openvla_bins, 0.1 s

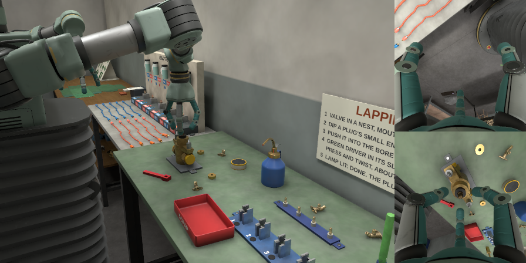R -50 -15 1084, 3 95 32, 83 16 -53, 52, tips 0 -34 147, 29 17 147, -29 17 147. L -456 -176 1309, 2 95 32, 43 28 -86, 142, tips 0 82 147, 71 -41 147, -71 -41 147. Base. Camera 468, -3 -95 -32

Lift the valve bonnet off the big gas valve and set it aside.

128 135 130 128 128 128 92 128 128 128 128 128 128 128 128 128 128 128 128 128 128 128 255 128 128 128 128 128 128 128 128 128 128 128 128
